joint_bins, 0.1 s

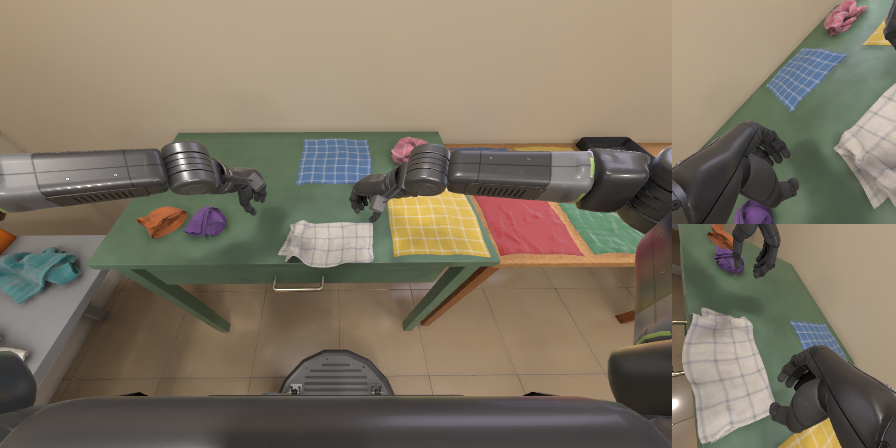R joints 92 42 -104 112 64 -46 38, 459 -75 952, 0 0 -100, 74 68 0, 30, tips 15 24 124, 21 69 125, 4 69 125, -12 70 122, -28 72 109. L joints 103 55 -115 116 56 -53 64, 477 205 967, -1 0 -100, -98 21 1, 29, tips 15 -25 124, 21 -69 125, 4 -69 125, -13 -70 122, -27 -72 109. Torso joints 332. Base. Head 0 52. Camera 75 1 1415, 60 0 -80, 0 -100 0

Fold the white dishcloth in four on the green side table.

129 126 127 129 119 121 148 80 128 128 128 128 128 128 128 128 128 128 128 128 128 128 128 128 122 126 127 126 127 135 80 128 128 128 128 128 128 128 128 128 128 128 128 128 128 128 127 128 128 128 128 128
